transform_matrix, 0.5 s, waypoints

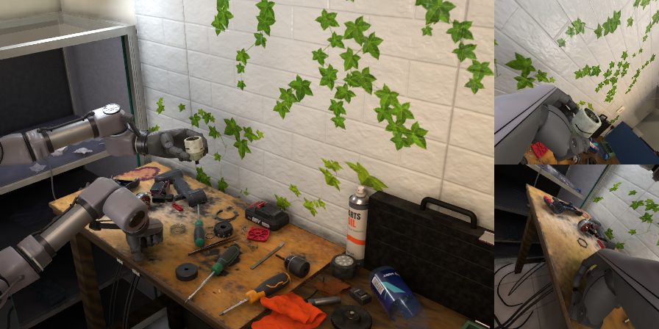R 552 -148 701, 0 1 -100, 76 65 1, 1, tips 15 34 108, 22 56 110, 5 43 67, -11 40 59, -27 38 54. L 710 -193 946, -11 -99 -13, -99 12 -8, 32, tips 16 -21 124, 23 -72 125, 5 -65 126, -12 -43 56, -28 -40 51. Base. Camera -29 -1119 1462, 64 64 -43, 70 -71 -3
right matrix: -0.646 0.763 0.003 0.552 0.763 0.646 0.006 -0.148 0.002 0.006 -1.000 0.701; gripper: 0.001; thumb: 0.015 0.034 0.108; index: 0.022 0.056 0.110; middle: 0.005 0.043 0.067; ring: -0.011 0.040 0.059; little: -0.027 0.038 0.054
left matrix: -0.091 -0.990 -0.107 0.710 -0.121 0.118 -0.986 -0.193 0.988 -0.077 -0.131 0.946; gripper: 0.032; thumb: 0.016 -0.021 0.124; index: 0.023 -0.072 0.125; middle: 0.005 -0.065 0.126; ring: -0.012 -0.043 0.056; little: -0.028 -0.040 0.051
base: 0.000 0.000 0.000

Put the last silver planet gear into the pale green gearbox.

right matrix: -0.623 0.782 0.005 0.559 0.782 0.623 -0.004 -0.153 -0.007 0.002 -1.000 0.771; gripper: 0.000; thumb: 0.016 0.041 0.105; index: 0.021 0.049 0.106; middle: 0.005 0.043 0.063; ring: -0.011 0.042 0.057; little: -0.027 0.039 0.052
left matrix: -0.091 -0.990 -0.107 0.710 -0.127 0.119 -0.985 -0.193 0.988 -0.076 -0.137 0.946; gripper: 0.018; thumb: 0.022 -0.063 0.106; index: 0.022 -0.051 0.119; middle: 0.005 -0.047 0.117; little: -0.028 -0.041 0.051
